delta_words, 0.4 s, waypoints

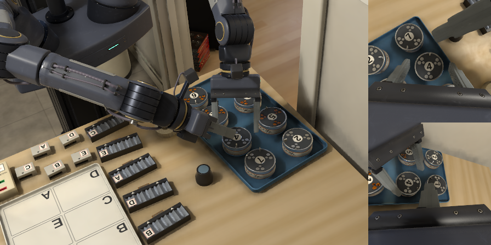R 7 845 796, 77 63 13, 47 -42 -78, 0. L 25 883 849, -5 85 -53, -99 0 10, 81. Camera 1749, -8 71 70, 99 11 0

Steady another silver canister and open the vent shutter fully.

R left 11 down 17 away 10 tipaway 0 open 1 L down 35 tipaway 0 close 20
